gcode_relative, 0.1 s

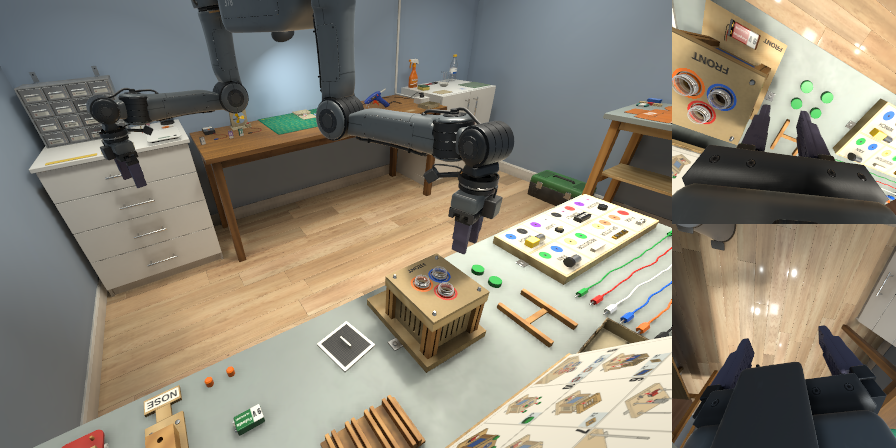R 392 -314 173, 0 0 -100, 0 -100 0, 94. L 91 610 157, 0 0 -100, -100 8 0, 39. Base. Camera 664 773 565, -62 -57 -54, -65 76 -5

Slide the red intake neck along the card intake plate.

T2 G91 G1 X25.0 Y4.0 Z0.8 A0.0 B0.1 C-2.5 S38.6
